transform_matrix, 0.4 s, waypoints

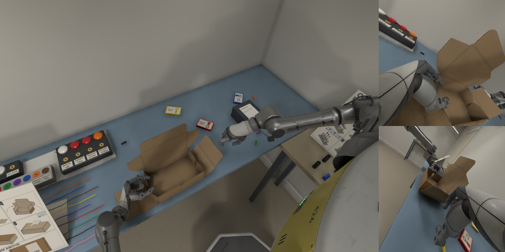R 449 -278 76, 22 19 -96, 55 78 28, 30, tips 14 19 122, 16 82 124, 7 47 80, -11 44 71. L 579 95 71, -29 -93 -24, -96 28 6, 19, tips 15 -26 133, 18 -76 134, 7 -47 77, -11 -44 69. Base. Camera 224 261 927, 40 -46 -79, -74 -67 2
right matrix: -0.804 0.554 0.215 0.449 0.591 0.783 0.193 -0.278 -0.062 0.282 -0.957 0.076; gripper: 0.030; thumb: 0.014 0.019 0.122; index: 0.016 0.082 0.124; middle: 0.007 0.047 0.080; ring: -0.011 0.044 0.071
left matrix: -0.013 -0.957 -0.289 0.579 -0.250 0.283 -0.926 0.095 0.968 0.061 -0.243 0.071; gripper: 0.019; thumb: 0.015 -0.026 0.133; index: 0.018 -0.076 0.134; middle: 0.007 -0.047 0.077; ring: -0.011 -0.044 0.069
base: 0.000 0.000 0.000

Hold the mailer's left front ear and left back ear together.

right matrix: -0.804 0.555 0.215 0.449 0.592 0.783 0.190 -0.278 -0.063 0.280 -0.958 0.070; thumb: 0.015 0.018 0.122; middle: 0.007 0.047 0.079; ring: -0.011 0.043 0.071
left matrix: -0.017 -0.957 -0.289 0.576 -0.245 0.285 -0.927 0.097 0.969 0.055 -0.239 0.068; gripper: 0.025; thumb: 0.013 -0.022 0.134; index: 0.017 -0.080 0.135; middle: 0.007 -0.047 0.073; ring: -0.011 -0.044 0.064
